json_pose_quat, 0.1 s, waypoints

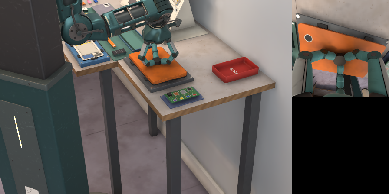R 361 -140 29, 0 0 -100, -82 -57 0, 26, tips 0 -22 135, 17 10 134, -19 11 134. Base. Camera -898 -744 836, 74 38 -56, 44 -90 -4
{"arm": {"position": [0.361, -0.140, 0.029], "rotation": [0.001, -0.886, 0.464, 0.002], "gripper": 0.026, "thumb": [0.000, -0.022, 0.135], "index": [0.017, 0.010, 0.134], "middle": [-0.019, 0.011, 0.134]}, "base": [0.000, 0.000, 0.000]}

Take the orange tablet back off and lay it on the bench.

{"arm": {"position": [0.360, -0.141, 0.038], "rotation": [0.000, -0.888, 0.461, 0.003], "gripper": 0.011, "thumb": [0.000, -0.005, 0.122], "index": [-0.002, -0.002, 0.117], "middle": [0.002, -0.001, 0.116]}}
